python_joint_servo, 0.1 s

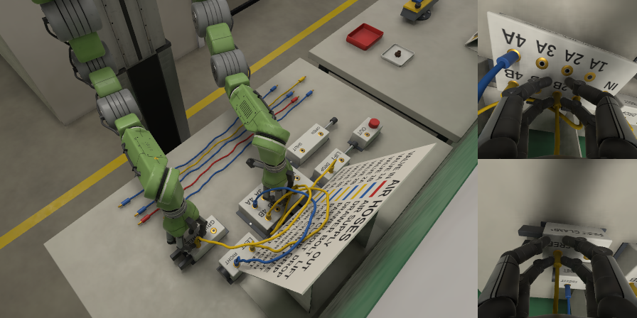R joints 12 -7 68 43 145 114 32, 571 -293 68, 20 0 -98, -15 99 -3, 16, tips 19 -17 146, 18 15 145, -18 12 144, -18 -12 144. L joints -24 41 12 50 135 114 91, 652 -15 68, 19 6 -98, -28 96 1, 18, tips 18 18 146, 18 -16 146, -18 -12 144, -18 12 144. Torso joints 753. Base. Camera 903 -414 939, -41 38 -83, 69 72 -1
right.servo_j([0.214, -0.117, 1.186, 0.757, 2.526, 1.996, 0.553])
right.gripper.move(0.016)
right.move_thumb(0.019, -0.017, 0.146)
right.move_index(0.018, 0.015, 0.145)
right.move_middle(-0.018, 0.012, 0.144)
right.move_ring(-0.018, -0.012, 0.144)
left.servo_j([-0.411, 0.711, 0.202, 0.866, 2.349, 1.994, 1.593])
left.gripper.move(0.018)
left.move_thumb(0.018, 0.018, 0.146)
left.move_index(0.018, -0.016, 0.146)
left.move_middle(-0.018, -0.012, 0.144)
left.move_ring(-0.018, 0.012, 0.144)
torso.move(0.753)
base.move(0.000, 0.000, 0.000)

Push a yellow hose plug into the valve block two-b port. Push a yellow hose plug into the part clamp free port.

right.servo_j([0.213, -0.116, 1.182, 0.755, 2.526, 1.993, 0.555])
right.gripper.move(0.025)
right.move_thumb(0.019, -0.019, 0.146)
right.move_index(0.018, 0.022, 0.147)
right.move_middle(-0.018, -0.009, 0.132)
right.move_ring(-0.018, 0.009, 0.131)
left.servo_j([-0.410, 0.713, 0.198, 0.862, 2.353, 1.989, 1.595])
left.gripper.move(0.024)
left.move_thumb(0.018, 0.019, 0.146)
left.move_index(0.018, -0.021, 0.147)
left.move_middle(-0.018, 0.009, 0.132)
left.move_ring(-0.018, -0.009, 0.132)
